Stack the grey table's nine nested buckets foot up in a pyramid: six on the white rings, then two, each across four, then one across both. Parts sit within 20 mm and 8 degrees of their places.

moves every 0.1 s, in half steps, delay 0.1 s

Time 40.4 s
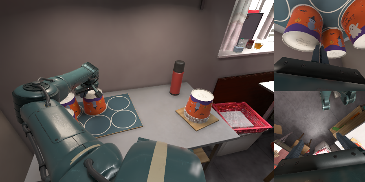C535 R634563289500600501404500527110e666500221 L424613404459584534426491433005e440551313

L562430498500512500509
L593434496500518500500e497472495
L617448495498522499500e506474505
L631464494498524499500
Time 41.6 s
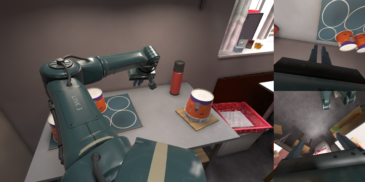C535 R634562289500600501404500527110e666500221 L499593401480585549403491476014e453541323

L636508493500524500500
L637508491500524500500
L636510493500526500500
L636512493498526499500
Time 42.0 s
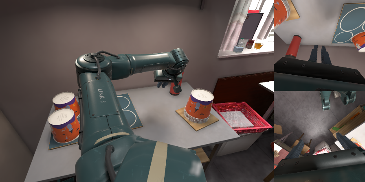C535 R634562289500600501404500527110e666500221 L529595399489585552401490495014e469541331

L634514491500526497500
L626516492501524498500
L609516493500520500500
L579510494500514500500
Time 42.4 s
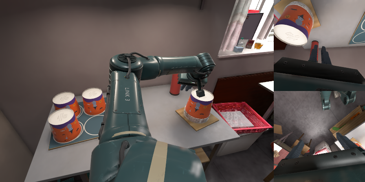C535 R634562289500600501404500527110e666500221 L557598398499585553401491513014e489543336

L548506496501510498500
L521504500
hold
L500500500
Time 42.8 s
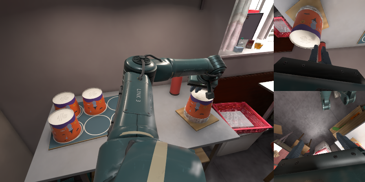C535 R634562289500600501404500527110e666500221 L566600397502585553402491519014e498545336

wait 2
L499506504
L499516510
L501526514
L501530517500502500497
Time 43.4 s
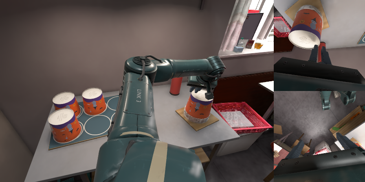C535 R634562289500600501404500527110e666500221 L566601398502585553402491518014e498546336

L500528516
L500520513500500500497
hold
L499506502500500500497
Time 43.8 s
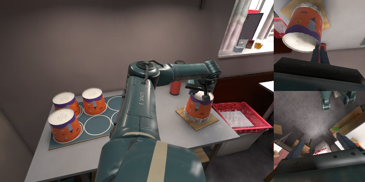C535 R634562289500600501404500527110e666500221 L566606401502585553402491519006e500549336

hold
hold
hold
L500490500
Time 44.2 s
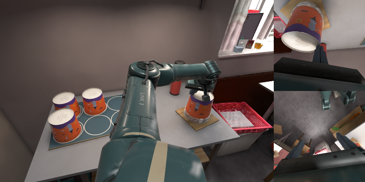C535 R634562289500600501404500527110e666500221 L566606401503585553402491519000e500549336

L500470500
L500434500
L502408501
L502392501
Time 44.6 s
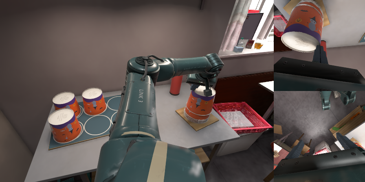C535 R634563289500600501404500527110e666500221 L566597402503585553402491519000e500545336

L500398500
L500424500
L500454500
L500480500
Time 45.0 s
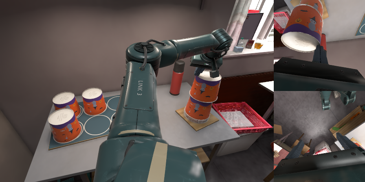C535 R634562289500600501404500527110e666500221 L567578401503585553402491519000e500536335

L500494500
hold
hold
L484496497500496500500
L464492493500490500500
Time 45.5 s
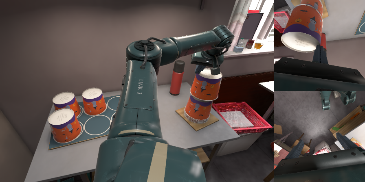C535 R634562289500600501404500527110e666500221 L566576401502585553402491519000e500534335

L432490484500484500500
L403492477499478502500
L380496474499472502500
L369504469500468500500
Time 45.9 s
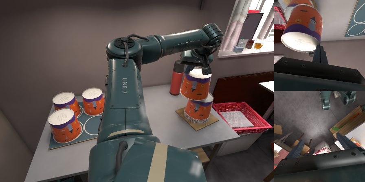C535 R634562289500600501404500527110e666500221 L550574397495585553401491506000e489533334

L364508465500466500500
L364512465499466502500
L366518466499466502500
L366522466500466503500
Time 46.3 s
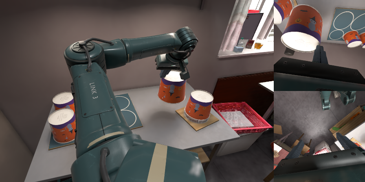C535 R634562289500600501404500527110e666500221 L521576390482585550402491481000e467533329

L366524466500466503500
L366528466499466502500e419514446
L368532466499468502500
L370534467500468500500
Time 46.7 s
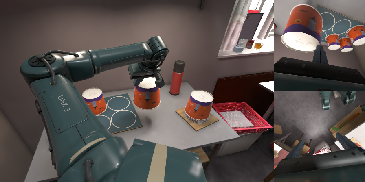C535 R634562289500600501404500527110e666500221 L491582383470585544410490457000e448537319

L373542467500466500500
L374546468499466502500
L379552469499468502500
L380560471500468503500
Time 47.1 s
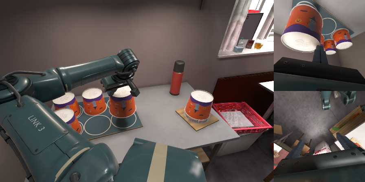C535 R634563289500600501404500527110e666500221 L464591375460585535424490436000e434543305

L389570473500470503500
L402574476500474500500
L428568483500480500500
L452558488500486500500
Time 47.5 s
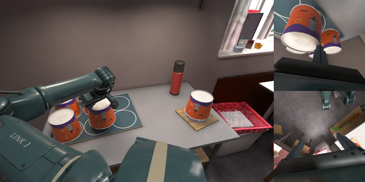C535 R634562289500600501404500527110e666500221 L440606370453584525439489422000e427548295

L478542495
L494526498
L501512498
hold
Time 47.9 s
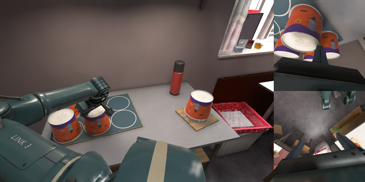C535 R634562289500600501404500527110e666500221 L436614369451584523442489419000e426549293

L500502500
L500502500500500500500
L500502500500500500507
hold
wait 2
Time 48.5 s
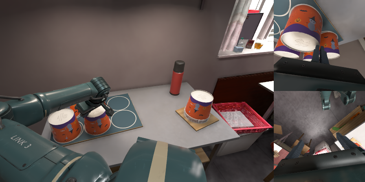C535 R634563289500600501404500527110e666500221 L436614369451584524442489419004e426549293

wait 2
L502490501
L506474502500502500500
L528454508500508500500
L556442514500514500510
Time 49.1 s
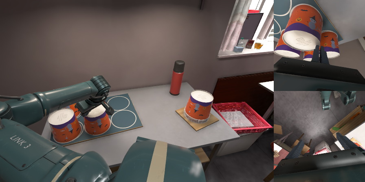C535 R634563289500600501404500527110e666500221 L437612369452584524442489419004e426549293

Re500500500 L588446520500522500500e520482535
L610456526500528500500
L618468528500530500500
L621478528498530499500
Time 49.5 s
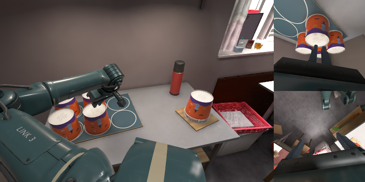C535 R634562289500600501404500527110e666500221 L454601373456584531430489429014e430546300

L623484529500530500500
L624488528501532498500
L624492528500532497500e563482559
L624494528498532499500
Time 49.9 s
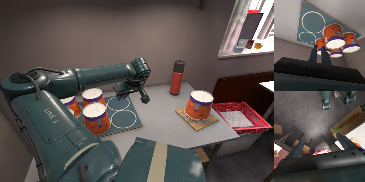C535 R634562289500600501404500527110e666499221 L481597379464584541415490448014e440543313

L626496529500532500500
L625500526501532498500
L627502527500532497500
L625504526500532497500
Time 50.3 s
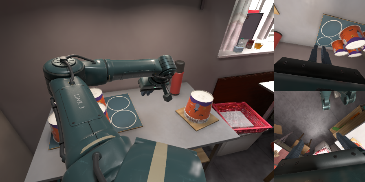C535 R634562289500600501404500527110e666500221 L509596385475584548405490469014e456541325

L625506526501532498500
L625508526500532500500
L625512526500532500500
L624514525501530498500
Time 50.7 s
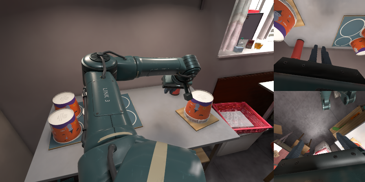C535 R634562289500600501404500527110e666500221 L536597391488585551401490493014e475541333

L612512523501528498500
L595512518500526497500
L566510515501518498500
L539508510500510500500
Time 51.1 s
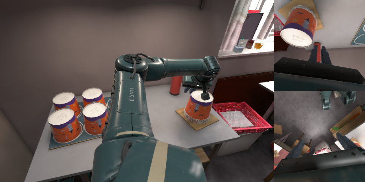C535 R634562289500600501404500527110e666500221 L563600396500585553402491516014e496545336

L517504504
hold
hold
hold
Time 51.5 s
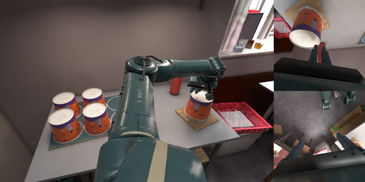C535 R634562289500600501404500527110e666500221 L567601397502585552402491519014e498545336

hold
L499506504501502498500
L498514509
L498526514
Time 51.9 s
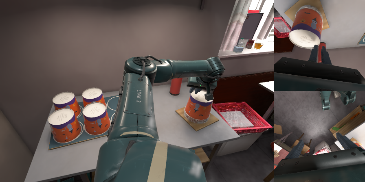C535 R634562289500600501404500527110e666500221 L566602398503585553402491519014e498546336

L500532518500500500497
L501528517
L501518511
L500508506500500500497
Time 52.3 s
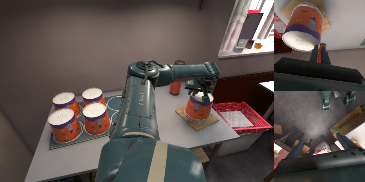C535 R634562289500600501404500527110e666500221 L566608401503585553402491519011e500549336

hold
L500504500500500500497
hold
hold
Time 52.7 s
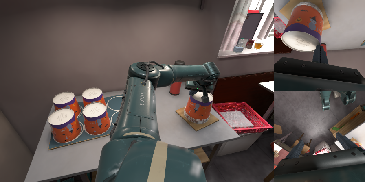C535 R634562289500600501404500527110e666500221 L566608402503585553402491519000e500549336

L498490499
L500470500
L500432500
L500406500
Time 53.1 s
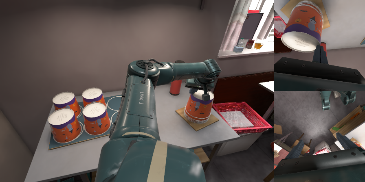C535 R634563289500600501404500527110e666500221 L566603401503585553402491519000e500548336

L500392500
L500400500
L500424500
L500454500
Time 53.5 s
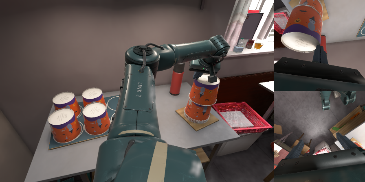C535 R634562289500600501404500527110e666500221 L566582401503585553402491520000e499538336

L500478500
hold
hold
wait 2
L485500503500498500500
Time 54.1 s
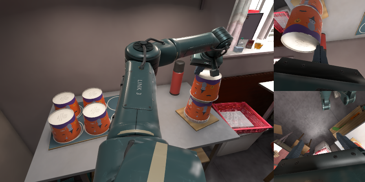C535 R634562289500600501404500527110e666500221 L566577401503585553402491519000e500535335

L466496505500494500500
L436492511500488500500
L409494514502484501500
L385498520500480503500
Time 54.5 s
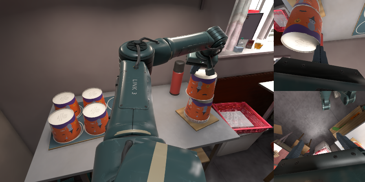C535 R634563289500600501404500527110e666500221 L559576402500585553402491515000e494534335

L374502521499476502500
L370508520500476500500
L370514520500476500500
L371522521499476502500
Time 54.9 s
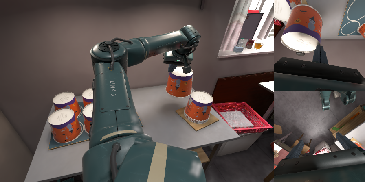C535 R634563289500600501404500527110e666500221 L532577406491584553400490498000e477535333

L372526519500476503500e440510480
L375530519500476503500e446512480
L375536519499476502500e453516481
L377544521499478502500e459516480
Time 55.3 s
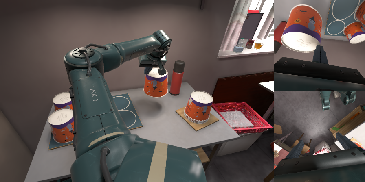C535 R634562289500600501404500527110e666499221 L501583411479585549403489478000e461538328

L378548519500478503500e463522481
L384554519502478501500e471524485
L389564518502478501500
L398572518502480501500
